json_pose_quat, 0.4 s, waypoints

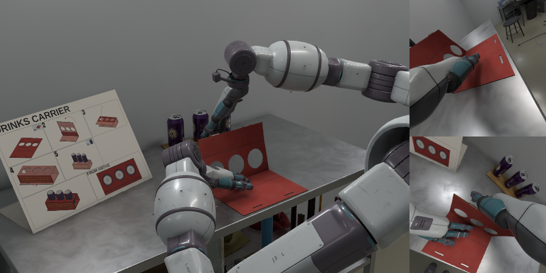R 747 178 934, -48 -5 -87, 87 8 -49, 0, tips 83 118 98, 33 101 129, 7 106 140. L 677 276 772, 7 -11 -99, -35 93 -12, 35, tips 73 -128 92, 36 -177 120, 7 -191 125. Base. Camera -442 970 1530, 80 -46 -37, -51 -86 -2
{"right": {"position": [0.747, 0.178, 0.934], "rotation": [0.168, -0.654, -0.714, 0.187], "gripper": 0.000, "thumb": [0.083, 0.118, 0.098], "index": [0.033, 0.101, 0.129], "middle": [0.007, 0.106, 0.140]}, "left": {"position": [0.677, 0.276, 0.772], "rotation": [0.023, -0.180, 0.982, -0.058], "gripper": 0.035, "thumb": [0.073, -0.128, 0.092], "index": [0.036, -0.177, 0.120], "middle": [0.007, -0.191, 0.125]}, "base": [0.000, 0.000, 0.000]}

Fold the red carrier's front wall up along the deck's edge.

{"right": {"position": [0.748, 0.179, 0.890], "rotation": [0.152, -0.658, -0.719, 0.167], "middle": [0.007, 0.106, 0.138]}, "left": {"position": [0.677, 0.279, 0.759], "rotation": [0.004, -0.200, 0.980, -0.018], "gripper": 0.020, "index": [0.037, -0.176, 0.121], "middle": [-0.002, -0.168, 0.144]}, "base": [0.001, 0.000, 0.000]}
